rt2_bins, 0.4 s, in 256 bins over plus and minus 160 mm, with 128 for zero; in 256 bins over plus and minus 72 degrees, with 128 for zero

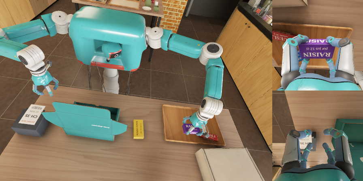R 401 -241 1026, -1 -1 -100, 70 71 -1, 46, tips 0 -29 123, 30 0 123, 0 30 123, -29 0 123. L 461 531 941, 1 0 -100, 77 -63 1, 64, tips 0 39 123, 40 0 123, 0 -38 123, -39 0 123. Base. Camera 857 166 1636, -66 5 -75, -8 99 13

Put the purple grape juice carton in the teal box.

0 128 128 128 128 128 128 163 128 128 128 128 128 128 128 128 128 128 128 128 127 126 130 127 128 127 156 128 128 128 128 129 128 128 128 128 127 129 129 128 128 128
